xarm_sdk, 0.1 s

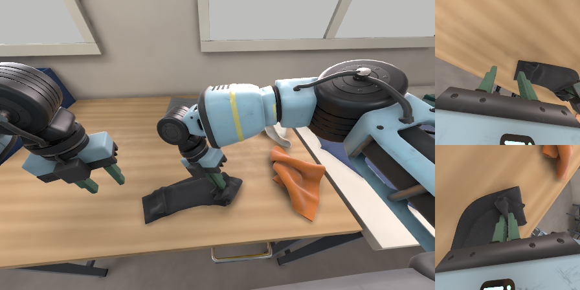R 436 -36 832, -27 -44 -86, -45 -73 51, 5. L 419 228 914, 0 0 -100, 30 -96 0, 45. Base. Head -6 46. Camera 224 -8 1213, 70 -7 -72, -10 -99 0
right.set_servo_cartesian([436.4, -35.9, 831.8, 149.1, 0.0, -31.8])
right.set_gripper_position(39)
left.set_servo_cartesian([419.0, 228.0, 914.2, -179.9, -0.2, 17.2])
left.set_gripper_position(346)
base.move(0.0, 0.0, 0.0)
head.move(-5.8, 45.7)

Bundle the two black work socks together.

right.set_servo_cartesian([436.0, -35.7, 829.3, 148.9, -0.2, -31.7])
right.set_gripper_position(23)
left.set_servo_cartesian([419.1, 227.8, 914.4, -179.9, -0.2, 17.2])
base.move(-0.1, 0.0, 0.0)
head.move(-5.7, 45.6)
